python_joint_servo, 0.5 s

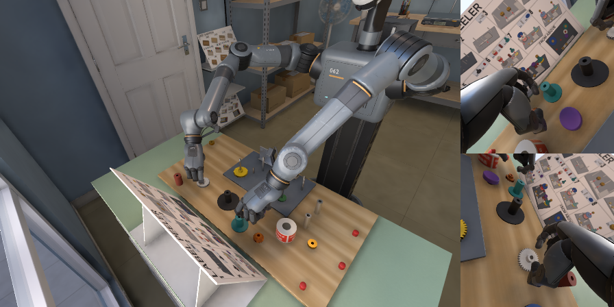R joints 87 62 -100 75 124 -35 -28, 705 -253 43, 0 0 -100, 73 68 0, 16, tips 18 24 107, 26 69 109, 6 44 75, -13 40 66. L joints 122 19 -146 80 120 -10 51, 712 20 73, -1 0 -100, -95 31 1, 16, tips 17 -24 108, 26 -69 109, 6 -44 75, -13 -41 67. Torso joints 606. Base. Camera 1032 288 662, -52 -57 -64, -70 71 -6
right.servo_j([1.519, 1.074, -1.744, 1.306, 2.164, -0.614, -0.486])
right.gripper.move(0.016)
right.move_thumb(0.018, 0.024, 0.107)
right.move_index(0.026, 0.069, 0.109)
right.move_middle(0.006, 0.044, 0.075)
right.move_ring(-0.013, 0.040, 0.066)
left.servo_j([2.138, 0.332, -2.544, 1.398, 2.089, -0.183, 0.893])
left.gripper.move(0.016)
left.move_thumb(0.017, -0.024, 0.108)
left.move_index(0.026, -0.069, 0.109)
left.move_middle(0.006, -0.044, 0.075)
left.move_ring(-0.013, -0.041, 0.067)
torso.move(0.606)
base.move(0.000, 0.000, 0.000)

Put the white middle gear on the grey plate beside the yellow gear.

right.servo_j([1.520, 1.071, -1.745, 1.304, 2.163, -0.614, -0.485])
right.move_ring(-0.013, 0.041, 0.066)
left.servo_j([2.024, 0.361, -2.558, 1.322, 1.774, -0.251, 1.273])
